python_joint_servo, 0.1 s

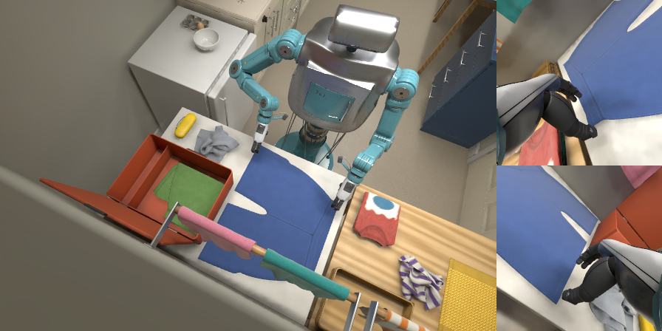R joints 11 47 -35 140 12 -86 54, 367 -216 83, 0 0 -100, 100 0 0, 62, tips 15 8 124, 21 85 125, 4 86 125. L joints 13 13 -11 121 6 -89 16, 458 214 77, 0 0 -100, -100 0 0, 69, tips 15 -5 125, 21 -89 126, 4 -89 125. Torso joints 331. Base. Camera 986 0 1278, -38 -17 -91, -43 90 2
right.servo_j([0.196, 0.822, -0.606, 2.438, 0.210, -1.507, 0.948])
right.gripper.move(0.062)
right.move_thumb(0.015, 0.008, 0.124)
right.move_index(0.021, 0.085, 0.125)
right.move_middle(0.004, 0.086, 0.125)
left.servo_j([0.220, 0.232, -0.196, 2.115, 0.096, -1.547, 0.286])
left.gripper.move(0.069)
left.move_thumb(0.015, -0.005, 0.125)
left.move_index(0.021, -0.089, 0.126)
left.move_middle(0.004, -0.089, 0.125)
torso.move(0.331)
base.move(0.000, 0.000, 0.000)

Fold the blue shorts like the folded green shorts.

right.servo_j([0.127, 0.789, -0.663, 2.390, 0.090, -1.435, 0.968])
left.servo_j([0.213, 0.234, -0.194, 2.054, 0.097, -1.478, 0.279])
left.move_thumb(0.015, -0.004, 0.125)
